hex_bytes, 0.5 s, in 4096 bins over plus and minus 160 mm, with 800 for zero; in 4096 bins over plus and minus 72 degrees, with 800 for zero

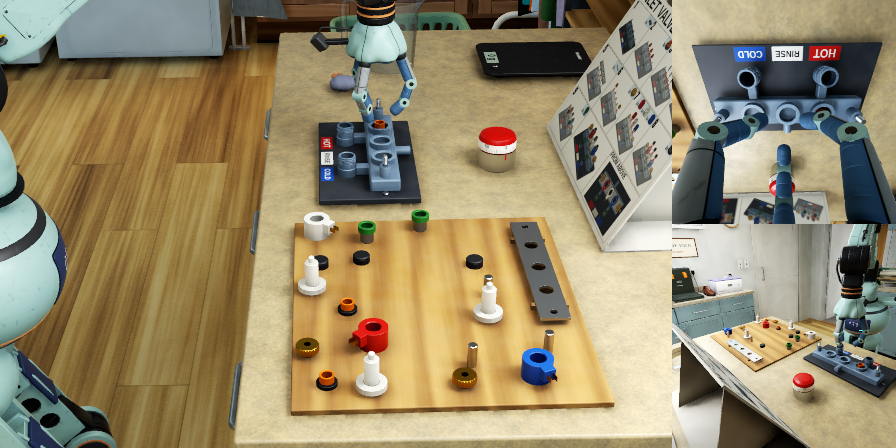R 54 729 1642, 1 100 1, 50 -1 87, 42, tips 0 -29 147, 25 15 147, -25 14 146. Base. Camera 1697, -1 50 87, 100 2 0

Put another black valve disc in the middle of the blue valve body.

5731ED7D980A805843B3B800800800800800800800800800800800800
